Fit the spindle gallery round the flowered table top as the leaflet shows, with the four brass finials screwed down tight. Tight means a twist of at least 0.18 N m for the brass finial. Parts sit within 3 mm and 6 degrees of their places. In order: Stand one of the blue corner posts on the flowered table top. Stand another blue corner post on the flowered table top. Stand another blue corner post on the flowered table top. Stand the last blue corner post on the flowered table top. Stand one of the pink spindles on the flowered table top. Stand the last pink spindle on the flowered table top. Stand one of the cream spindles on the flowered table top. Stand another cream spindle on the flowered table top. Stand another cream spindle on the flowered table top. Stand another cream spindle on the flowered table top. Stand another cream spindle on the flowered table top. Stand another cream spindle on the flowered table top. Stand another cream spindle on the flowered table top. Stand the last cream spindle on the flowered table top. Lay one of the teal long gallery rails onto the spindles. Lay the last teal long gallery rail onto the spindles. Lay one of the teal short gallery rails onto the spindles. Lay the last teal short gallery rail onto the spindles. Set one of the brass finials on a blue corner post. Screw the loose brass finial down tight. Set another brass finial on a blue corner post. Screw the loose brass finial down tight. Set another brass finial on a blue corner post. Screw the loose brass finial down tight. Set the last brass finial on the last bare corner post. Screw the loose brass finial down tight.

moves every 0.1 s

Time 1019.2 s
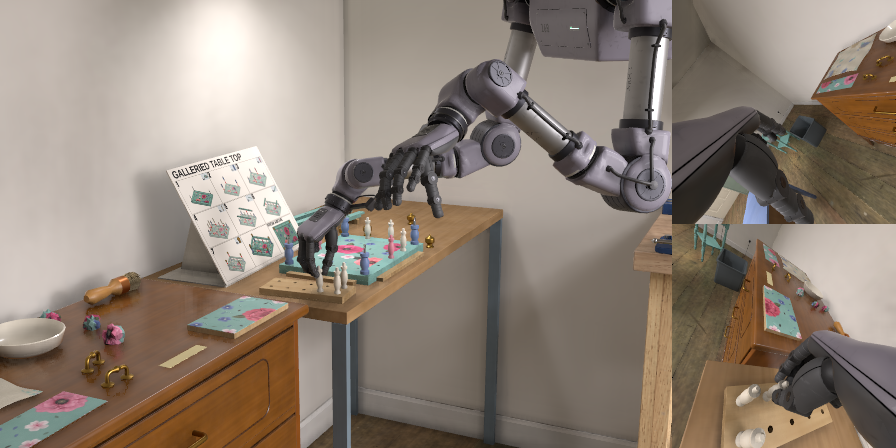C513 R489636710500600500416500446008t515536624i522559625m505558625r489540559l473538554e586569728 L528573583496593465577526558096t515512623i526395624m505394625r484394622l460398603e624570608

R501490500
R501478500r500501498l500501498
R501464502
R503456506
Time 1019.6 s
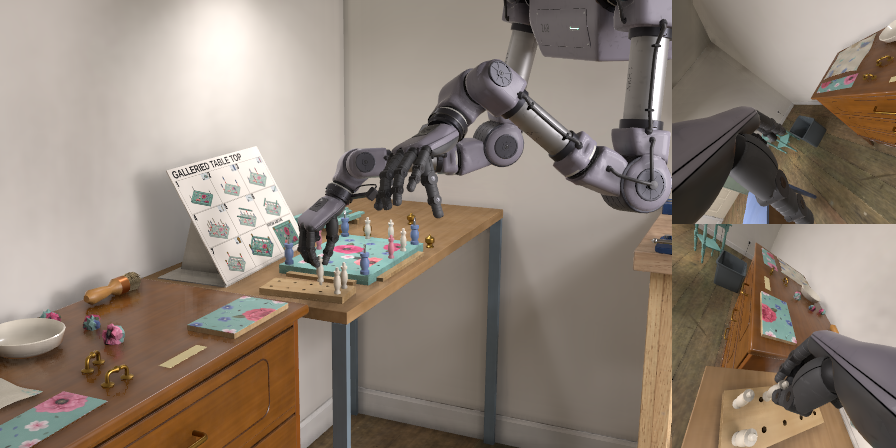C513 R489628710500600500416500446008t515536624i522559625m505558625r488541557l472539552e588570729 L528573583496593465577526558096t515512623i526395624m505394625r484394622l460398603e624570608

R512459518t501511496r500501499l500501499
R522468530
R530479540
R532487544
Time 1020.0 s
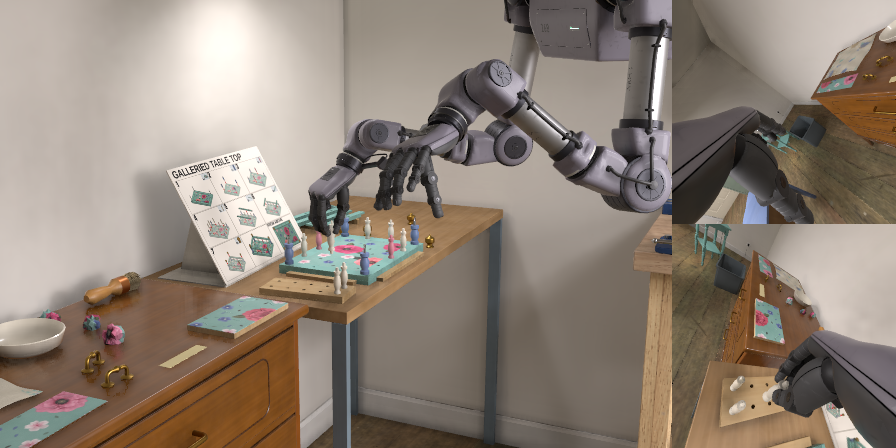C513 R497614720500600501416500446008t515536624i522559625m505558625r488542556l472540551e596570741 L528573583496594465577526558096t515512623i526395624m505394625r484394622l460398603e624570608

R533491546
R533493546
R533495545
R532499543
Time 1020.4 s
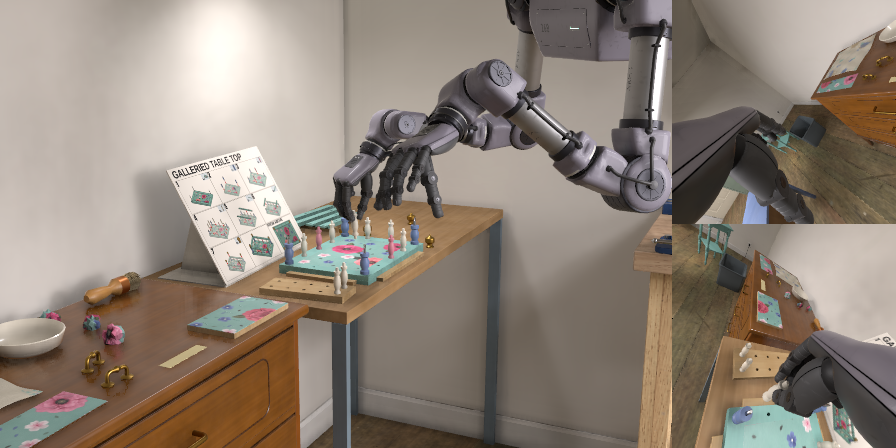C513 R511611739500600501416500446008t515536624i522559625m505558625r488542556l472540551e609562768 L528573583496594465577526558096t515512623i526395624m505394625r484394622l460398603e624570608

R530510540
R528522537
R520532526
R512537516
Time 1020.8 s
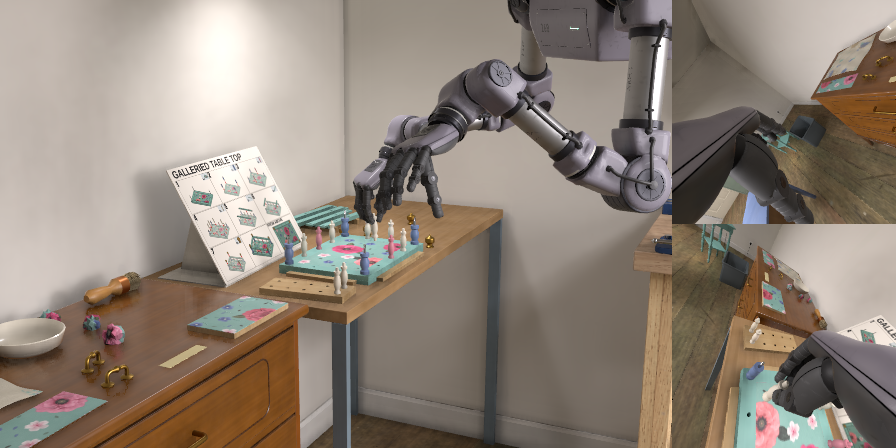C513 R521616752500600500416500446008t515536624i521559625m505558625r488542556l472540551e617550785 L528573583496594465577526558096t515512623i526395624m505394625r484394622l460398603e624570608

R505532506
R501521502
R500510501
R500503500
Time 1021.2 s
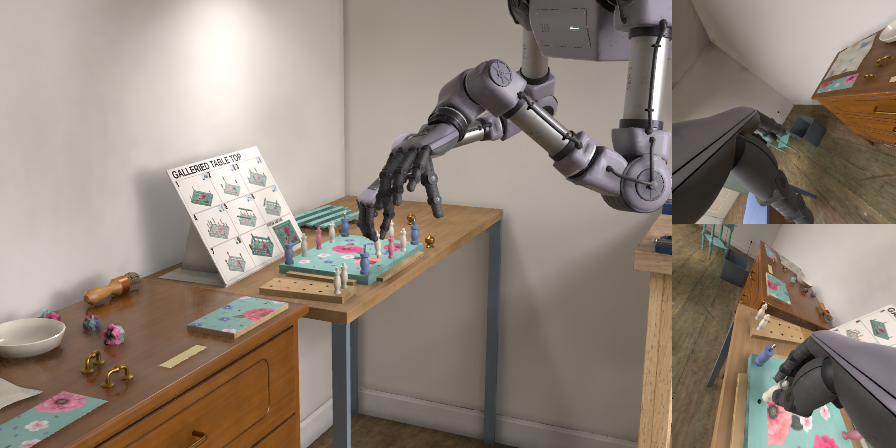C513 R523628755500600500416500446008t515536624i521559625m505558625r488542556l472540551e618554781 L528573583496593465577526558096t515512623i526395624m505394625r484394622l460398603e624570608

hold
hold
R500500500
R501502501499500501500
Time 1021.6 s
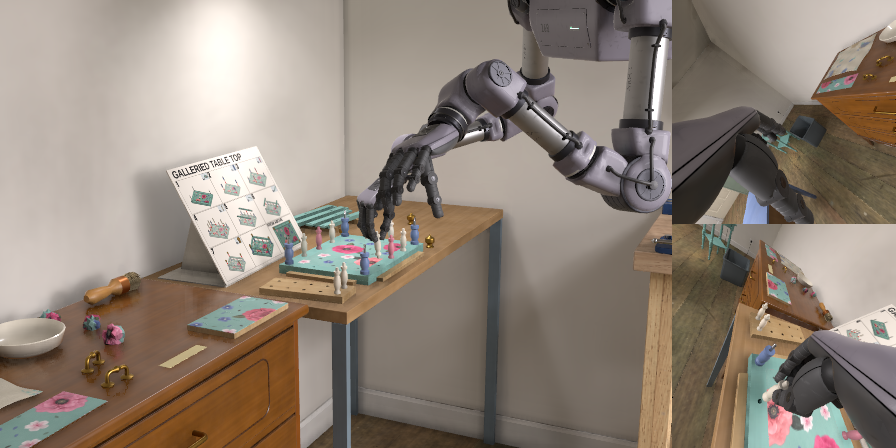C513 R523628755500600500416500446008t515536624i521559625m505558625r488542556l472540551e618554781 L528573583496593465577526558096t515512623i526395624m505394625r484394622l460398603e624570608

R502504501499501502500
R502506501499501503500
R502506501499500503500
R502506501498500503500
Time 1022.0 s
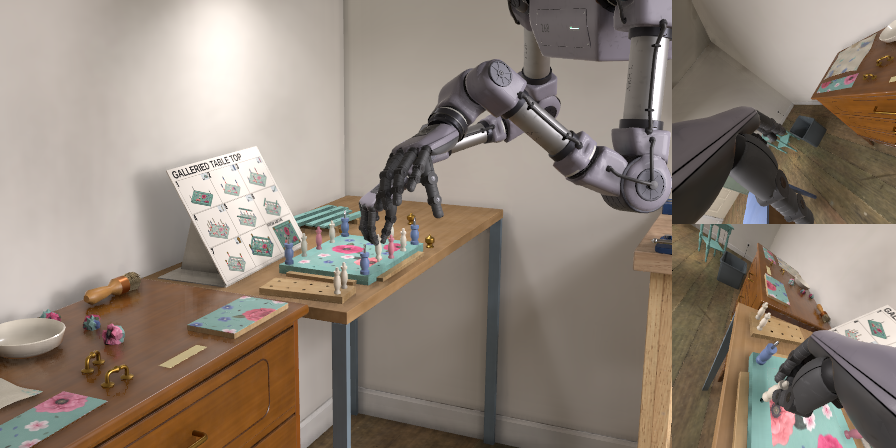C513 R524630755496600499416496446008t515536624i521559625m505558625r488542556l472540551e620554780 L528573583496593465577526558096t515512623i526395624m505394625r484394622l460398603e624570608

R502505502498500503500
R502506501
R501506500
R500505499500500501500
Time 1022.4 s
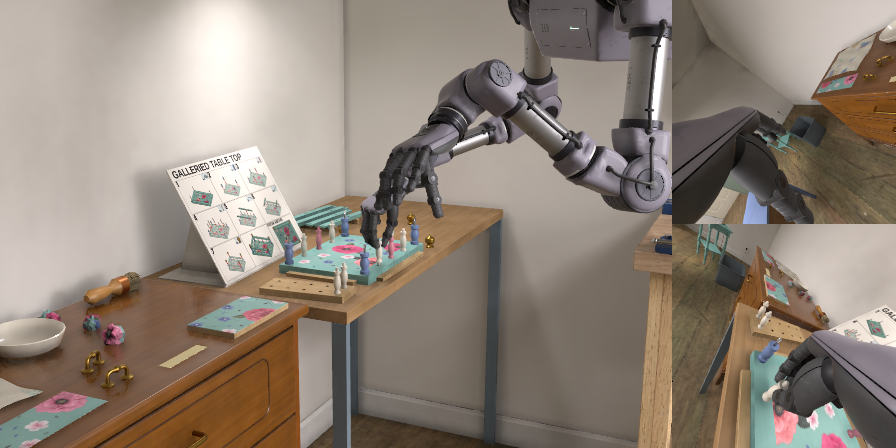C513 R524633755494600497416493446008t515536624i521559625m505558625r488542556l472540551e620554780 L528573583496593465577526558096t515512623i526395624m505394625r484394622l460398603e624570608

R500505500
R500506500
R500505500
hold
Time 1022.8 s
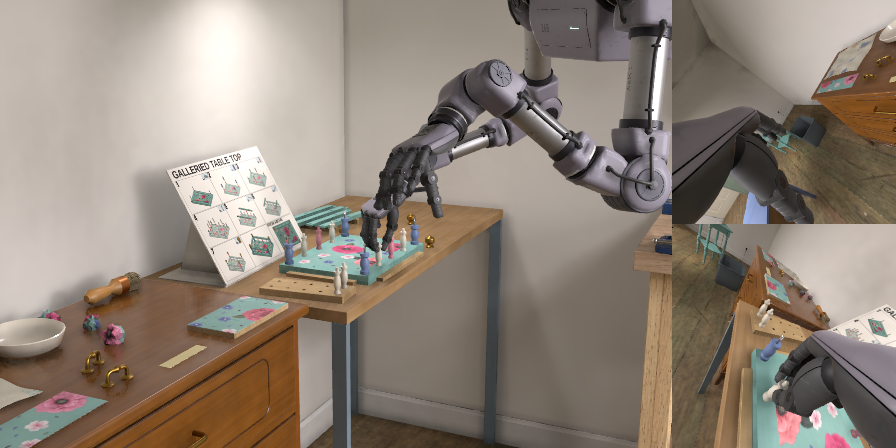C513 R524635755493600497416493446008t515536624i521559625m505558625r488542556l472540551e620555778 L528573583496593465577526558096t515512623i526395624m505394625r484394622l460398603e624570608

R500501500
hold
hold
Rt502508498i500495499m500496498r500501500
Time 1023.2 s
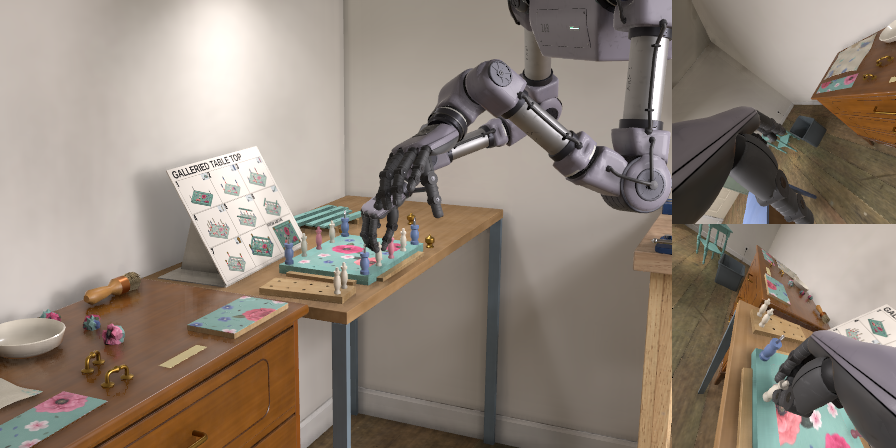C513 R524635755493600497416493446008t515536624i521559625m505558625r488542556l472540551e620555778 L528573583496593465577526558096t515512623i526395624m505394625r484394622l460398603e624570608

R500500500500499500500t501503499i500498499m500499499r500501500
Rt500499500i500501500m500501500r500499500
R500500500500500500500r500499500
Ri500501500m500501500
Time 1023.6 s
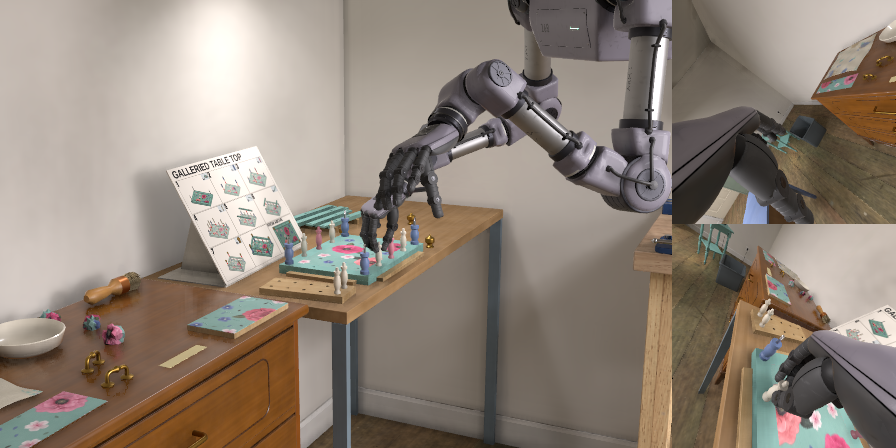C513 R524635755493600497416493446011t515534624i522560626m505559625r488542556l472540551e620555778 L528573583496593465577526558096t515512623i526395624m505394625r484394622l460398603e624570608

Rt500499500i500501500m500501500
Rt500497500i500503500m500503500
Rt500493500i501506500m500508500r500499503l500499502
Rm500506500r500499505l501498505
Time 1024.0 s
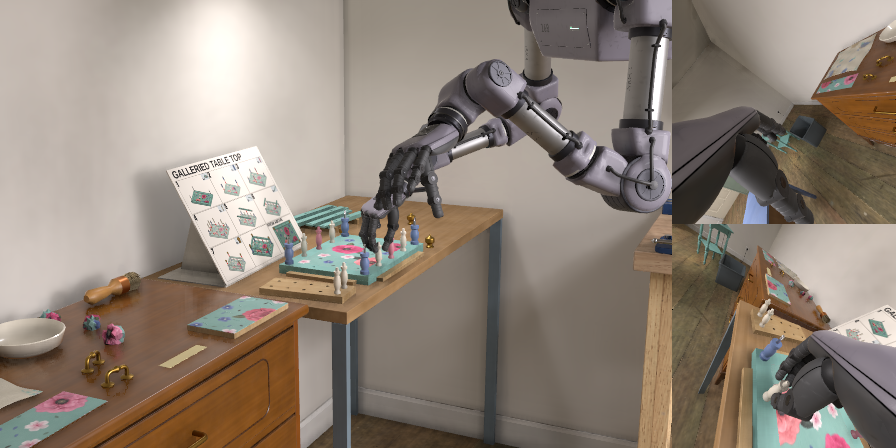C513 R524635755493600497416493446020t515530624i522565626m505564625r488541557l472540552e620555778 L528573583496593465577526558096t515512623i526395624m505394625r484394622l460398603e624570608

Ri500503500r500499505l501497506
R500498500r500499506l500498505
R499491499r500499505l500500504
R498481498500500499500
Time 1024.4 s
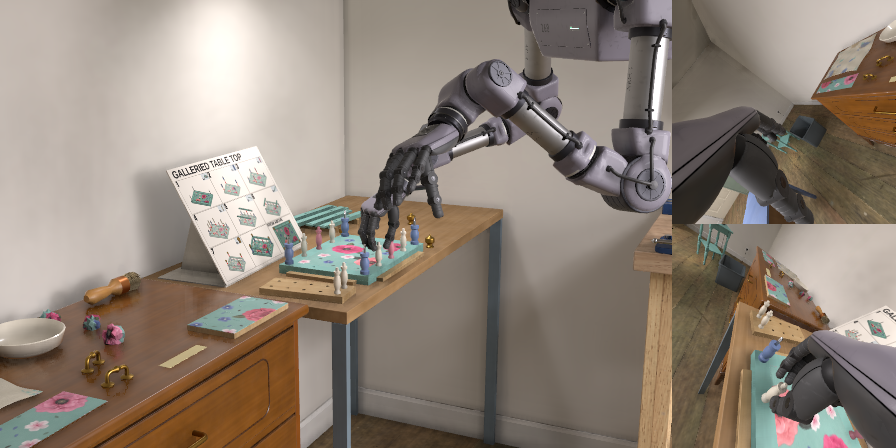C513 R524632755493600497416493446025t515527624i522567626m505566625r489540565l473538558e620555779 L528573583496593465577526558096t515512623i526395624m505394625r484394622l460398603e624570608

R495470491r500500502
R491466482501500498500l500500501
R485472470
R480482461501500498500
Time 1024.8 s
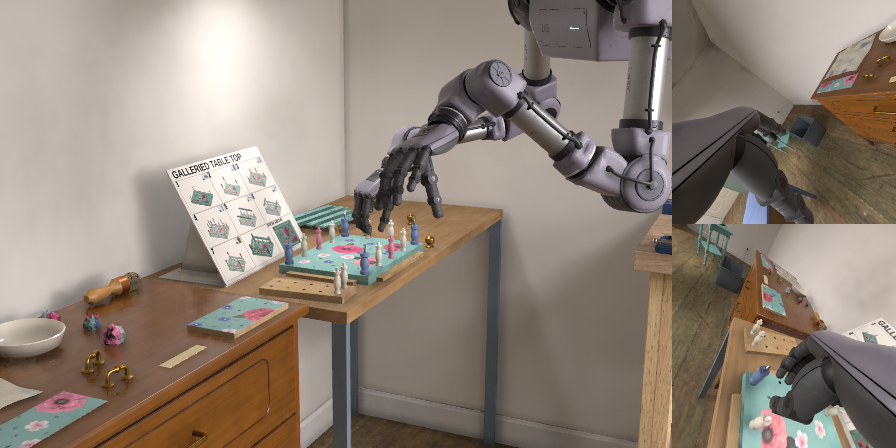C513 R519620747495600498416495446025t515527624i522567626m505566625r489540566l473538560e619555779 L528573583496593465577526558096t515512623i526395624m505394625r484394622l460398603e624570608

R478494456
R477502455
R477506454500500499500
R477507454501500498500
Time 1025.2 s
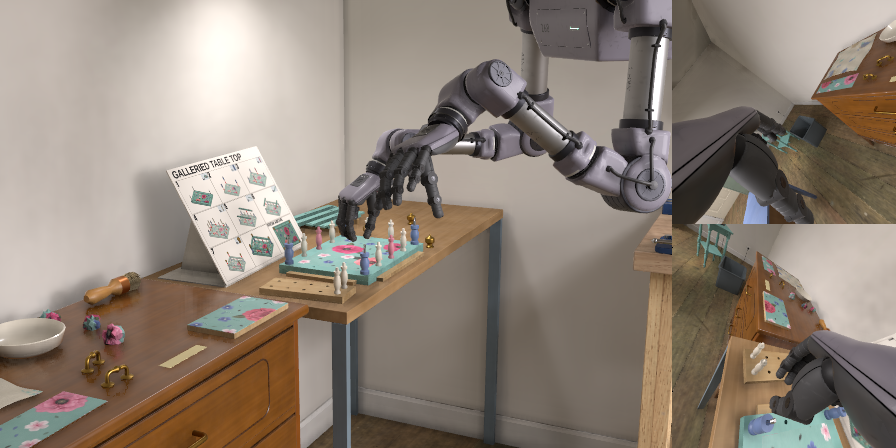C513 R510621728497600498416497446025t515527624i522567626m505566625r489540566l473538560e612567755 L528573583496593464577526558096t515512623i526395624m505394625r484394622l460398603e624570609

R477507455
R477508456
R480509460500500499500
R482510465501500499500
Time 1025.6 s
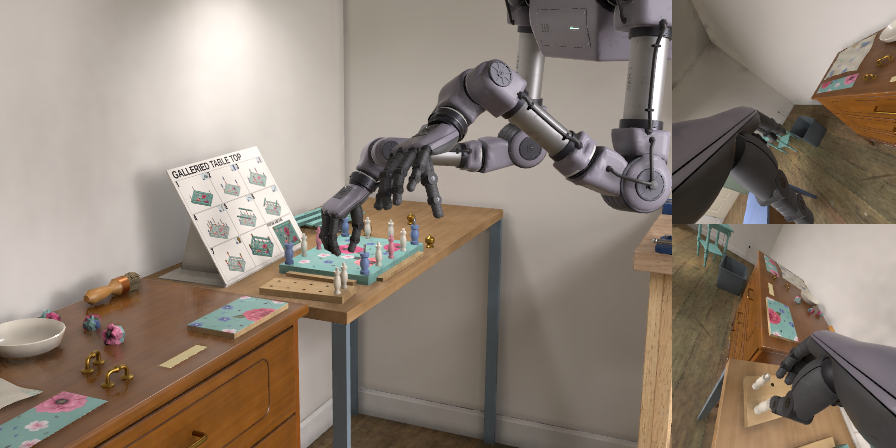C513 R501625711500600499416499446025t515527624i522567626m505566625r489540566l473538560e602571733 L528573583496593464577526558096t515512623i526395624m505394625r484394622l460398603e624570609

R487510476
R493509485
R498506495
R499503498500500500500
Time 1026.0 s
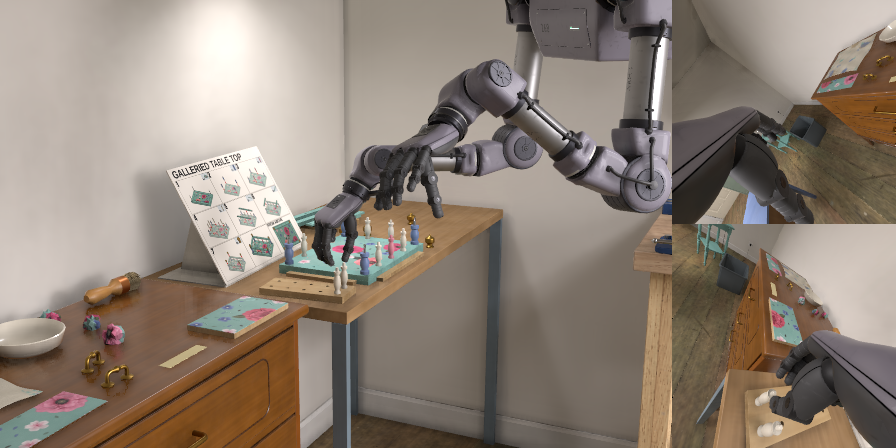C513 R499628706500600500416500446025t515527624i522567626m505566625r489540566l473538560e598571725 L528573583496593465577526558096t515512623i526395624m505394625r484394622l460398603e624570608

hold
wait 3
R500500501
hold
hold
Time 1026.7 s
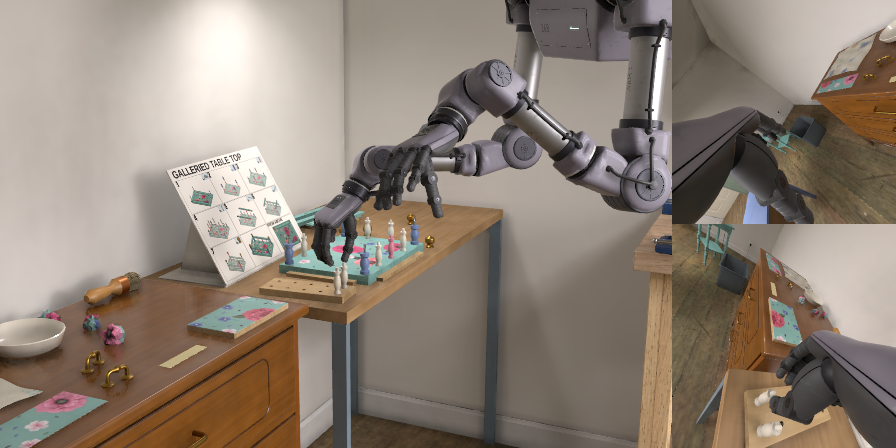C513 R498628706500600500416500446025t515527624i522567626m505566625r489540566l473538560e597571726 L528573583496593465577526558096t515512623i526395624m505394625r484394622l460398603e624570608

hold
R500505500
R500511501
R500515501
R500517500
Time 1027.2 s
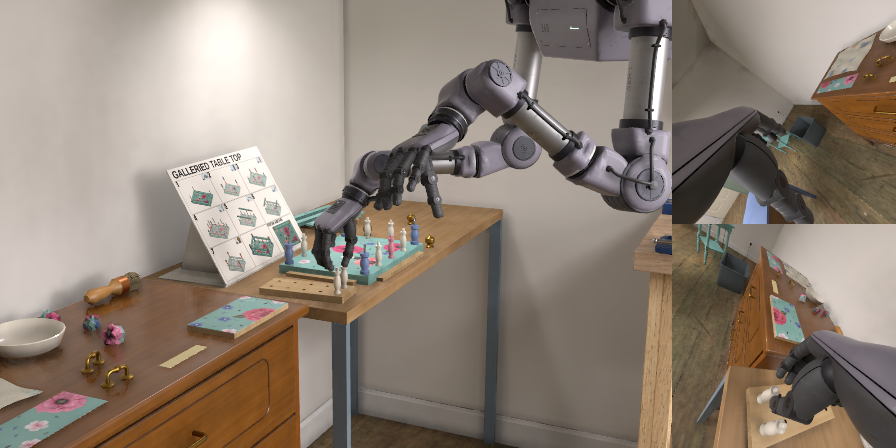C513 R498632706500600500416500446025t515527624i522567626m505566625r489540566l473538560e597571726 L528573583496593465577526558096t515512623i526395624m505394625r484394622l460398603e624570608

R500514499
R500510499
R500504500
hold
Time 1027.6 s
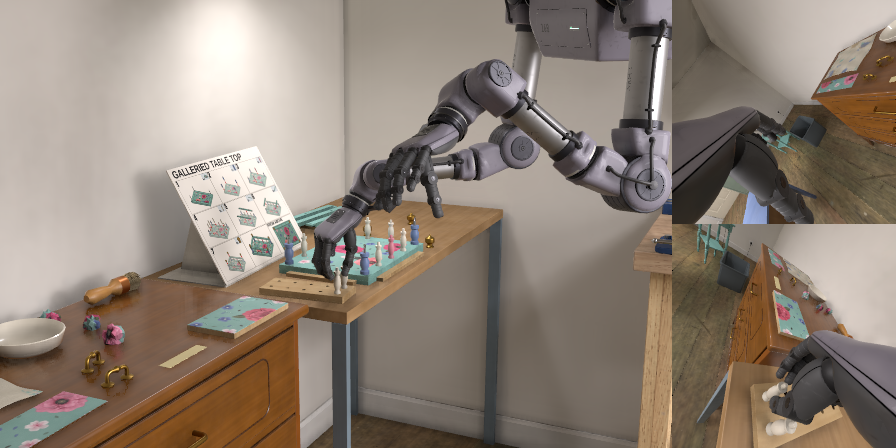C513 R498636706500600500416500446025t515527624i522567626m505566625r489540566l473538560e596571726 L528573583496593465577526558096t515512623i526395624m505394625r484394622l460398603e624570608

hold
Rt500503500i500496500m500497500
Rt500505500i499494500m500495500
Ri499494500m500495500
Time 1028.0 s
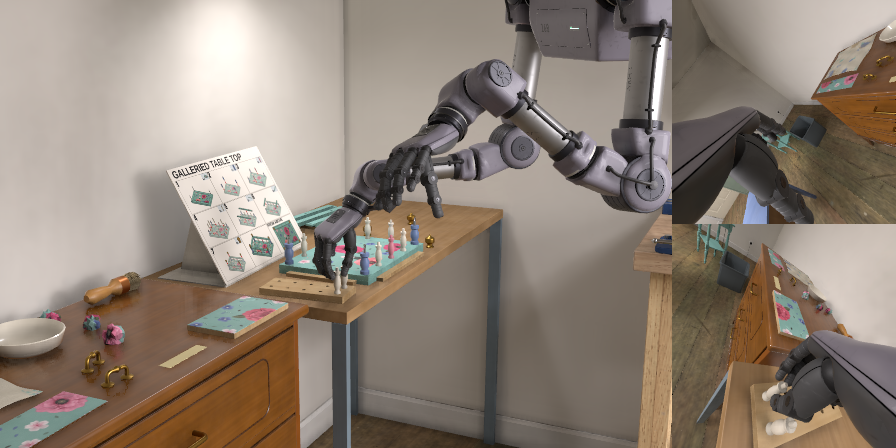C513 R498636706500600500416500446017t515530624i522562626m505563625r489540566l473538560e596571726 L528573583496593465577526558096t515512623i526395624m505394625r484394622l460398603e624570608

Rt500504500i499494500m500495500
Rt500504500i499494500m500495500
Rt500504500i499493499m500495500
Rt500499500i500498499m500495500
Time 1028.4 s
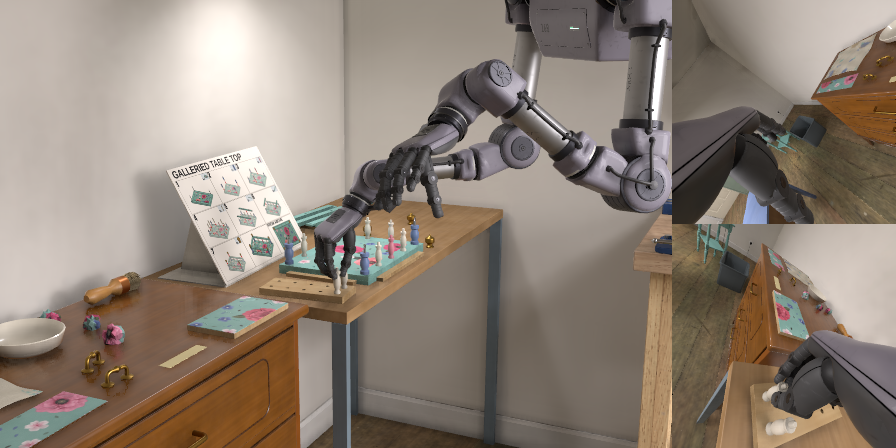C513 R498636706500600500416500446010t514533625i521557626m505557625r489540566l473538560e596571726 L528573583496593465577526558096t515512623i526395624m505394625r484394622l460398603e624570608

R500501500m500495500
Rt501505499i500497499m500499499
Rt501511498i500495499m500499499r500500499l500500498
Rt501513497i500494499m500499498r500500497
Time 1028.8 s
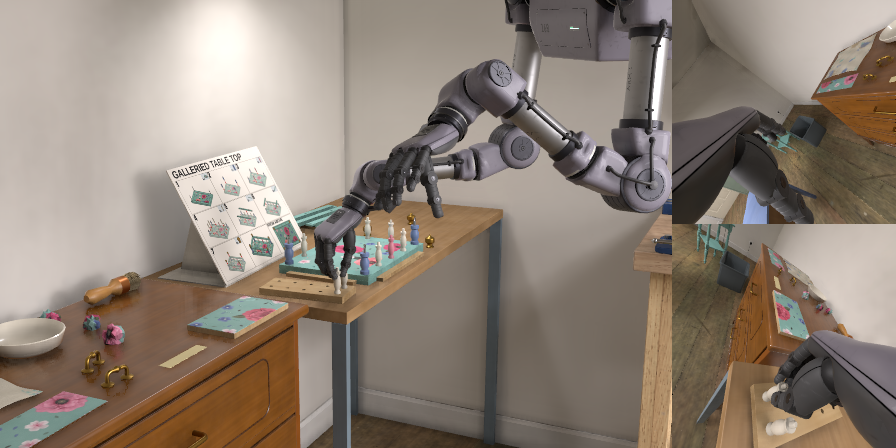C513 R498636706500600500416500446009t514533625i521557626m505556626r489540565l473538559e596571726 L528573583496593465577526558096t515512623i526395624m505394625r484394622l460398603e624570608

Rt501510497m500497498l500500497
Rm500496498r500500497
Ri499493497r500500497l500500498
Rl500500498
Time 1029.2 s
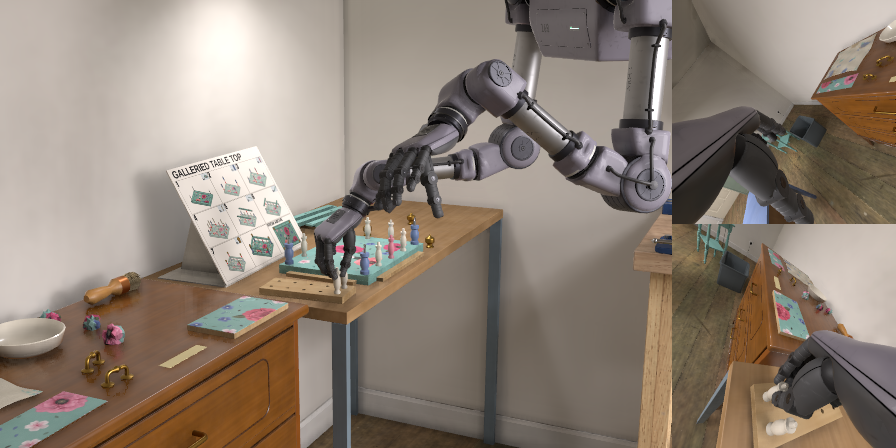C513 R498636706500600500416500446008t514533624i521556626m505556625r489540561l473538556e596571726 L528573583496593465577526558096t515512623i526395624m505394625r484394622l460398603e624570608

Rt502510497r500500497l500500498
R500498500l500500498
R500489500r500501497l500501498
R499479502500501500500l500501498
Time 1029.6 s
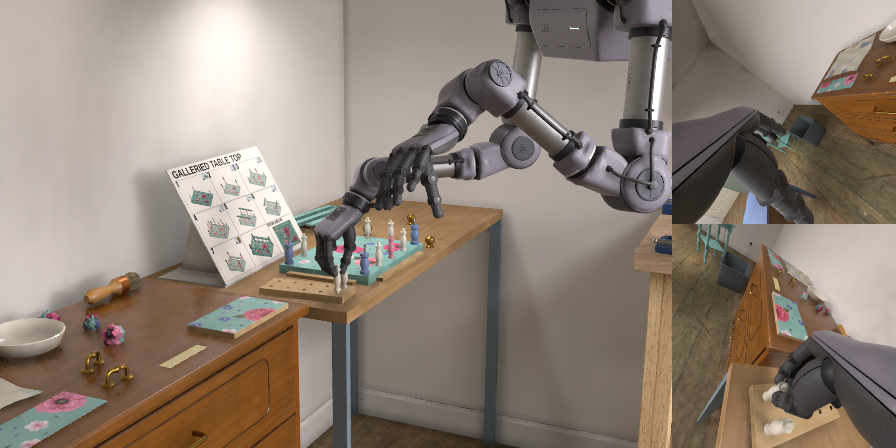C513 R498634706500600500416500446008t514533624i521557626m505556625r489540558l473538554e596571726 L528573583496593465577526558096t515512623i526395624m505394625r484394622l460398603e624570608

R497470510500503500500r500501498l500501498
R494466521500505499500
R489475536500505499500
R485485548500505500500t502512497i499492498m500496498r500502499l500501499
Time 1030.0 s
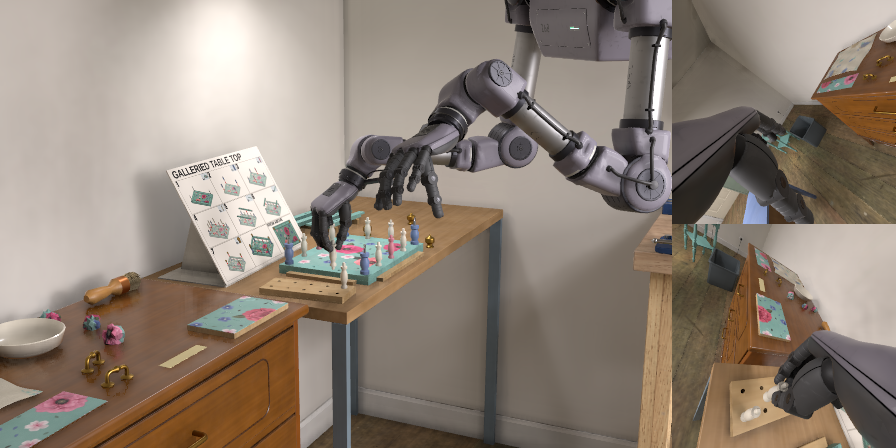C513 R496623714500600500413500451008t514533624i521557626m505556625r488541557l472539552e596571732 L528573583496593465577526558096t515512623i526395624m505394625r484394622l460398603e624570608

R483494555500504500500m500495498
R484498556500504500500t502513496
R483500555500504500500
R484503553500503500500
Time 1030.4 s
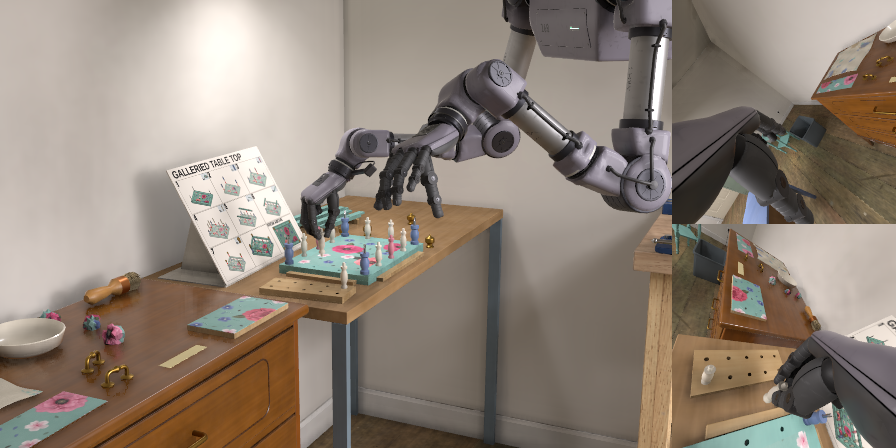C513 R489621739500600500410500456008t514534624i521557626m505556625r488543556l472540551e591567752 L528573583496593465577526558096t515512623i526395624m505394625r484394622l460398603e624570608

R486507547500503500500
R488512541500504501500
R492515526500504501500
R497514512500503500500
